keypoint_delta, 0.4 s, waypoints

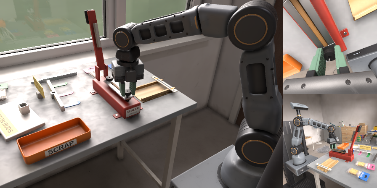R -27 416 692, 1 100 0, 95 -1 30, 23. Camera 504, 3 53 85, 100 -5 0

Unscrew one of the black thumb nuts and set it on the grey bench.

R501497500534500494465500505
